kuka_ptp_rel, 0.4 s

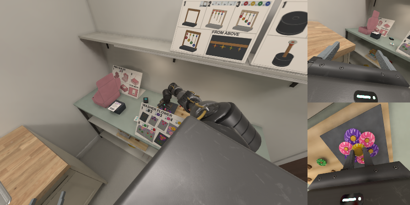R joints 33 45 -9 35 -71 -45 130, 459 -618 57, 0 0 -100, 100 8 0, 25. L joints 15 51 -75 93 38 13 -136, 489 256 162, 82 -58 -7, -58 -81 -5, 110. Torso joints 945. Base. Head -48 45. Camera 105 -61 823, 47 -53 -71, -74 -67 0

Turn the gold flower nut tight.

R: PTP_REL {A1 -0.01, A2 -0.01, A3 0.03, A4 -0.04, A5 0.08, A6 0.01, A7 0.12}
R: GRIP(39.7)
